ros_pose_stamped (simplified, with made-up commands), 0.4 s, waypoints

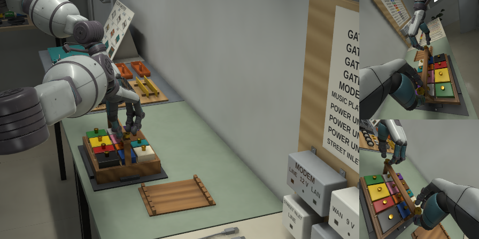R 673 -135 1027, 0 -2 -100, 85 52 0, 28, tips 21 34 153, 34 82 155, 9 82 154. L 676 128 1026, -1 0 -100, -44 90 0, 28, tips 21 -34 153, 33 -82 154, 9 -82 154. Base. Camera 364 -1605 1708, 29 87 -40, 95 -32 -2
right_pose: {position: {x: 0.6729, y: -0.1349, z: 1.0266}, orientation: {x: 0.489, y: 0.872, z: -0.006, w: 0.005}}
right_gripper: {position: 0.0279}
right_thumb: {thumb_x: 0.0209, thumb_y: 0.0340, thumb_z: 0.1528}
right_index: {index_x: 0.0340, index_y: 0.0825, index_z: 0.1546}
right_middle: {middle_x: 0.0092, middle_y: 0.0821, middle_z: 0.1541}
left_pose: {position: {x: 0.6757, y: 0.1282, z: 1.0265}, orientation: {x: 0.227, y: -0.974, z: -0.002, w: 0.004}}
left_gripper: {position: 0.0281}
left_thumb: {thumb_x: 0.0213, thumb_y: -0.0339, thumb_z: 0.1529}
left_index: {index_x: 0.0332, index_y: -0.0824, index_z: 0.1544}
left_middle: {middle_x: 0.0090, middle_y: -0.0823, middle_z: 0.1539}
base: {forward: 0.0000, left: 0.0000, turn_left: 0.000}

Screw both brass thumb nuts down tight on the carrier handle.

right_pose: {position: {x: 0.6747, y: -0.1350, z: 1.0275}, orientation: {x: 0.283, y: 0.959, z: 0.000, w: 0.003}}
right_gripper: {position: 0.0277}
right_thumb: {thumb_x: 0.0210, thumb_y: 0.0338, thumb_z: 0.1528}
right_middle: {middle_x: 0.0092, middle_y: 0.0814, middle_z: 0.1540}
left_pose: {position: {x: 0.6749, y: 0.1270, z: 1.0269}, orientation: {x: 0.434, y: -0.901, z: -0.001, w: -0.001}}
left_gripper: {position: 0.0278}
left_thumb: {thumb_x: 0.0211, thumb_y: -0.0337, thumb_z: 0.1530}
left_index: {index_x: 0.0332, index_y: -0.0825, index_z: 0.1543}
left_middle: {middle_x: 0.0090, middle_y: -0.0816, middle_z: 0.1538}
base: {forward: 0.0001, left: -0.0001, turn_left: 0.000}
